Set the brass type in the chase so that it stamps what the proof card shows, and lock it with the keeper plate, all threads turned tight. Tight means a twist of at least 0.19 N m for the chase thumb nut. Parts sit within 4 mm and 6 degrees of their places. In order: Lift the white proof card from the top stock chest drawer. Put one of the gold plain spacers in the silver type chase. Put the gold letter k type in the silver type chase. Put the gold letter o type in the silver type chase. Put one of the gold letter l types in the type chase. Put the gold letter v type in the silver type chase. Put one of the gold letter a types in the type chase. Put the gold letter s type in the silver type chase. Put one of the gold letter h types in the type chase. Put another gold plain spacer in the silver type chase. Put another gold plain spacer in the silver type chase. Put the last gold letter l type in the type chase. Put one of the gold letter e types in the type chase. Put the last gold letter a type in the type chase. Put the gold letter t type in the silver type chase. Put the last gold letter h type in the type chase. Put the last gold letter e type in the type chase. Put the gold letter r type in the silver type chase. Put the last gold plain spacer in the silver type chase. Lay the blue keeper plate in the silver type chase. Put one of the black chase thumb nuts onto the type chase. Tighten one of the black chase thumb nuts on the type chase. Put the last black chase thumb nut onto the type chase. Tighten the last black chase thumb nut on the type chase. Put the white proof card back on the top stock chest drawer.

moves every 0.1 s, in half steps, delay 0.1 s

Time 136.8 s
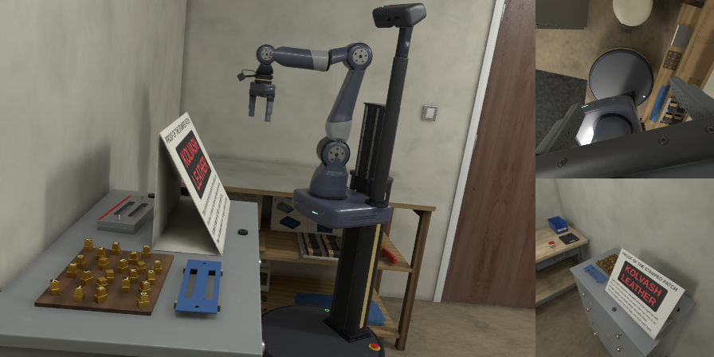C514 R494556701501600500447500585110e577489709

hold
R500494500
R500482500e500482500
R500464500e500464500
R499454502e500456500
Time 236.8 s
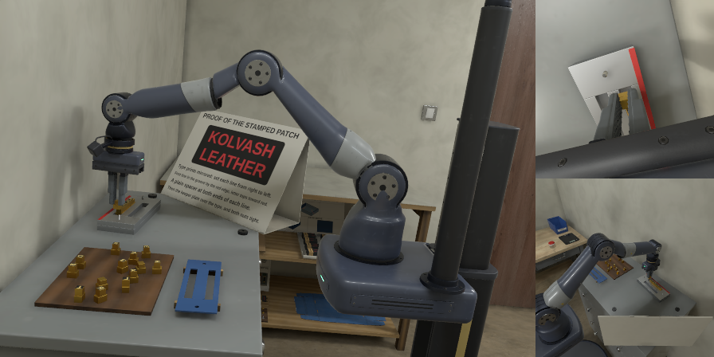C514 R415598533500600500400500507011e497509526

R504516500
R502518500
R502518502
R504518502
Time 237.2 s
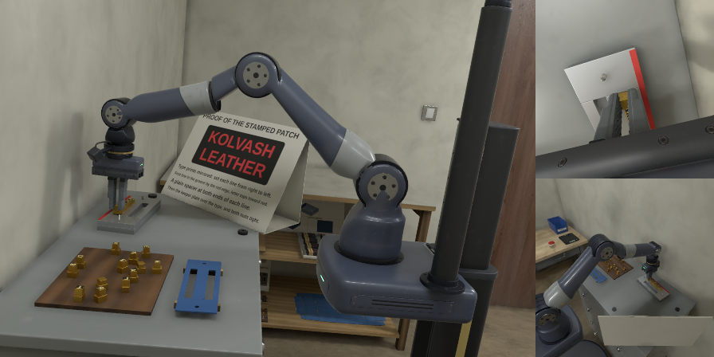C514 R415601533501600500400501506011e497510526

R504516500
R504514500
R504508500
hold
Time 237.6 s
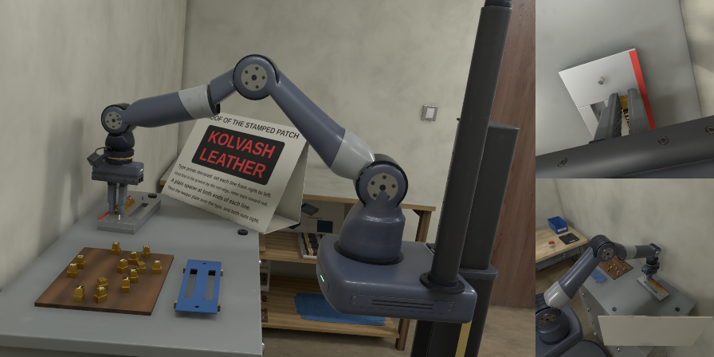C514 R415604533501600500400501506011e496511526

hold
hold
R504502500500500502510
R504502500500500502507
hold
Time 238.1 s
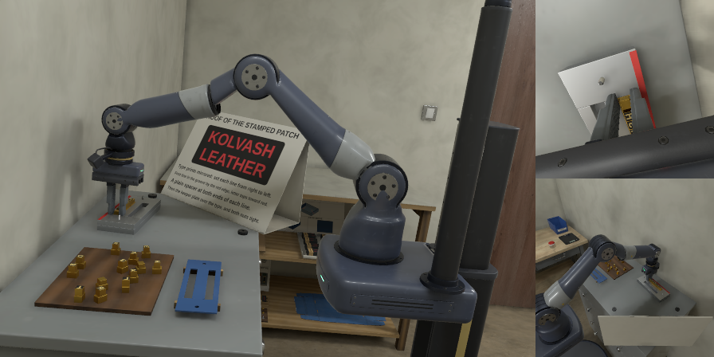C514 R415605533500600500400500506020e496511526

hold
R504494502
R504480502
R508472492500498500506
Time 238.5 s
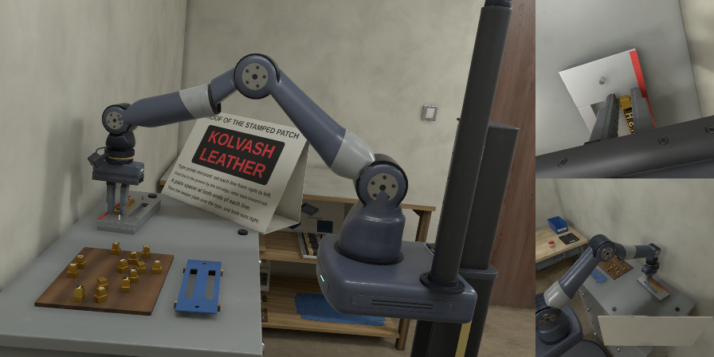C514 R415603533500600500400500506018e496511526

R515472475500494500500
R528476451500488500500
R541482424500480500500
R550488404500476500500
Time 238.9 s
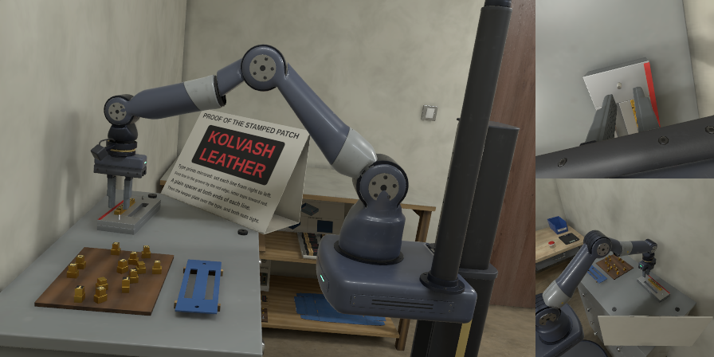C514 R419598525500600500400500499024e499506523

R555494395500474500500
R555498393500472500500
R557500391500470500500
R557502389498472498500
